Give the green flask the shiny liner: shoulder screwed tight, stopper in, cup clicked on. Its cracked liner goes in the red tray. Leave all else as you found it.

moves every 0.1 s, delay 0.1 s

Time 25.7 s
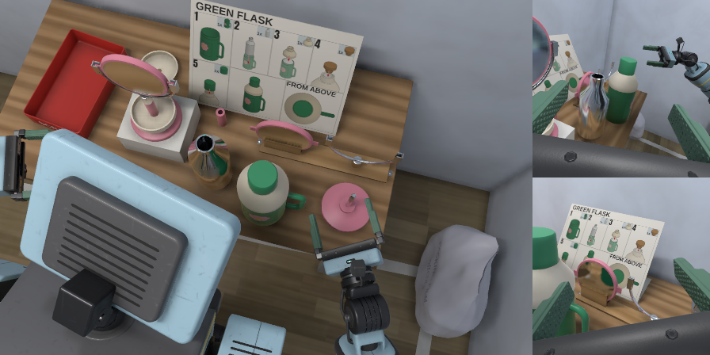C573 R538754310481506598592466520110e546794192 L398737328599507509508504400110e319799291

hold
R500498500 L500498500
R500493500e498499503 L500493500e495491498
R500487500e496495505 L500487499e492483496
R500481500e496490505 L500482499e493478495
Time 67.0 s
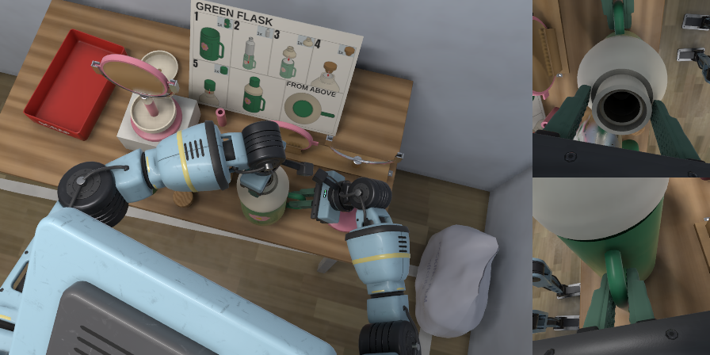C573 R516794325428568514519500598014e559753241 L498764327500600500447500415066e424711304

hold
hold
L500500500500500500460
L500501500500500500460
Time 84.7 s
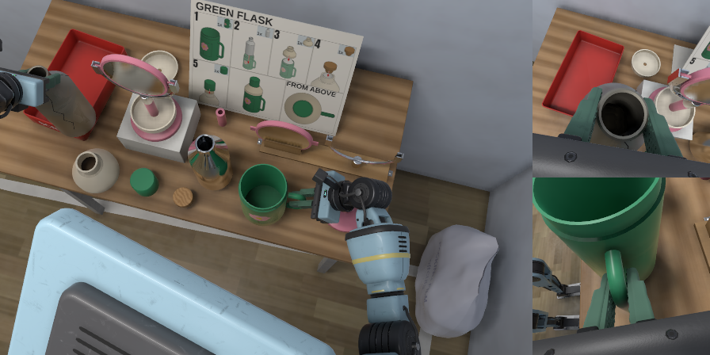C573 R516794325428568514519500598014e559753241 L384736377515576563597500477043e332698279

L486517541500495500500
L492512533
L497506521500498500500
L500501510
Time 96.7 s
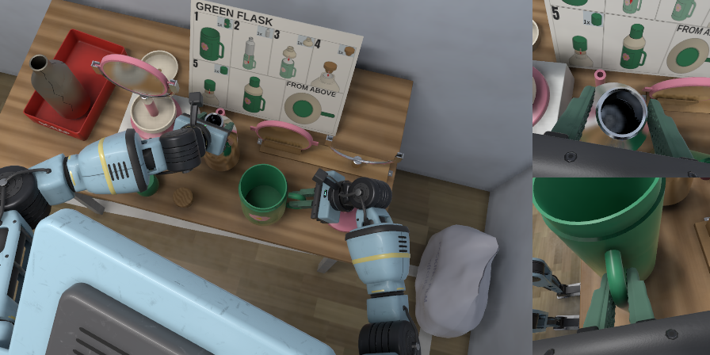C573 R516794325428568514519500598014e558753241 L472770364525576559592500462044e386721305

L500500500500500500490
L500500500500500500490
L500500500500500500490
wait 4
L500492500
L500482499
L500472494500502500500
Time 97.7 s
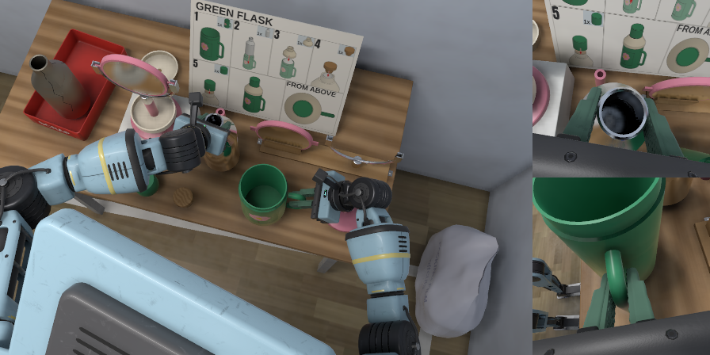C573 R516794325428568514519500598014e559753241 L472769364525577559592500462044e386721305

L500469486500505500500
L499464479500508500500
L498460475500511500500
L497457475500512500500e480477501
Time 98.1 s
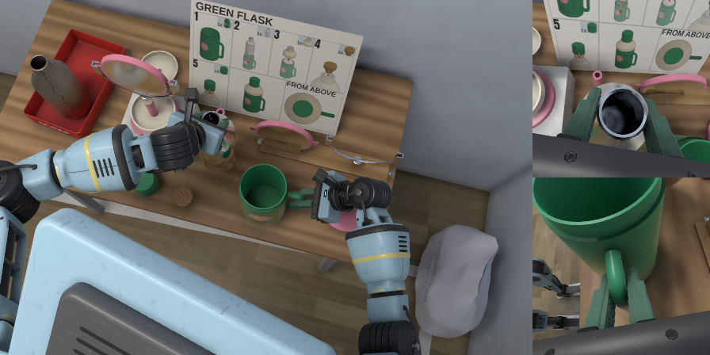C573 R516794325428568514519500598014e558753241 L472756359528577557589500455044e381715306

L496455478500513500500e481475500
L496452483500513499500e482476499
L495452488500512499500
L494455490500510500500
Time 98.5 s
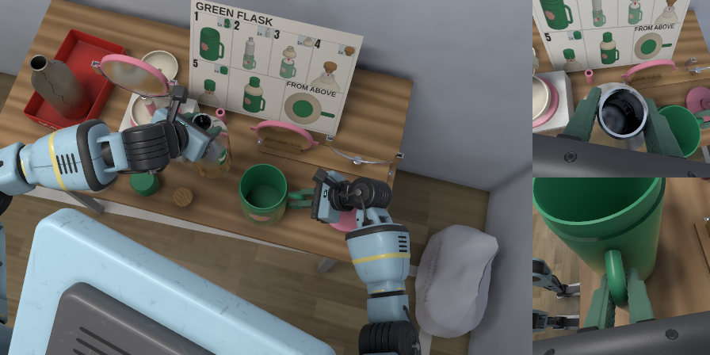C573 R516794325428568514519500598014e559753241 L470737349539577551579500439044e373705306

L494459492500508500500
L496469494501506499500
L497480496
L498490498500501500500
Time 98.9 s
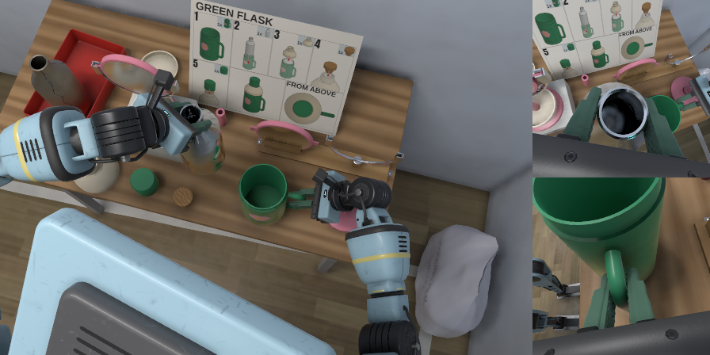C573 R516794325428568514519500598014e559753241 L467720345545577546571500430044e369697306

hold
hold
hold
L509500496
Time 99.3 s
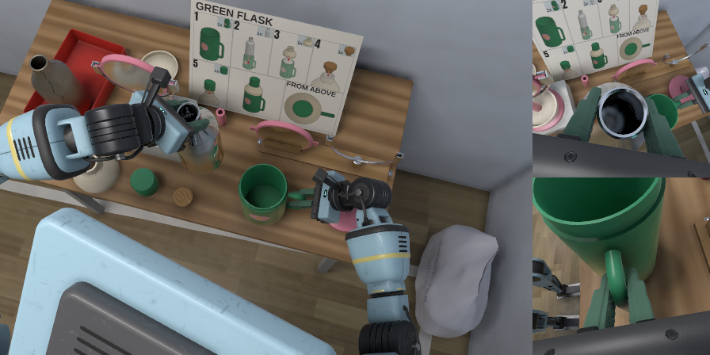C573 R516794325428568514519500598014e559753241 L467717345546577545570500429044e369696306

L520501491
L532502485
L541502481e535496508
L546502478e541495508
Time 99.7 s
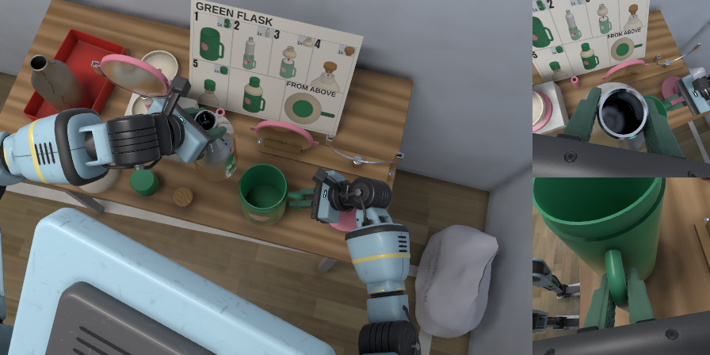C573 R516794325428568514519500598014e558753241 L480719339546577545570500429044e380696309

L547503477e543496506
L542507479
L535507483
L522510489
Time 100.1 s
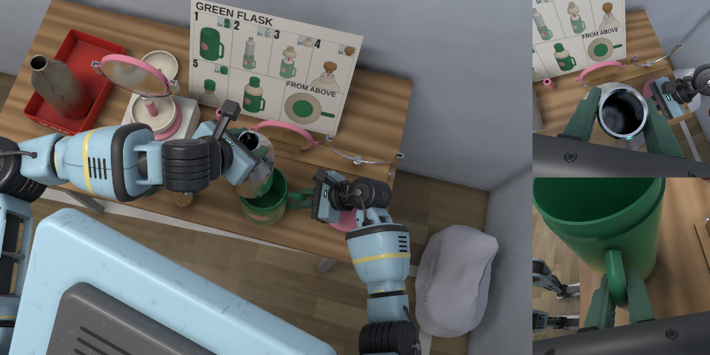C573 R516794325428568514519500598014e559753241 L496721331545577545571500429044e394695310

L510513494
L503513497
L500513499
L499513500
